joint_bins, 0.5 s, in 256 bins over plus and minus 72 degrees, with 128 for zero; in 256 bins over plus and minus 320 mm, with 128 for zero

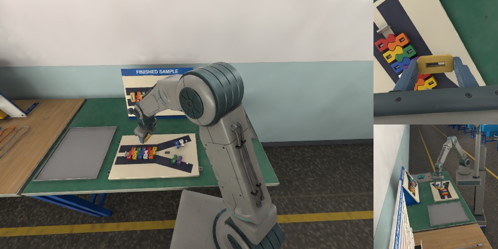R joints -46 31 10 103 1 33 -24, 370 464 88, 6 25 -97, 98 -22 0, 57. Torso joints 510. Base. Head 12 49. Camera 0 167 669, 65 14 -75, 21 -98 0

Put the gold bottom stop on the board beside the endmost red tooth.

119 142 140 111 121 135 107 109 128 128 128 128 128 128
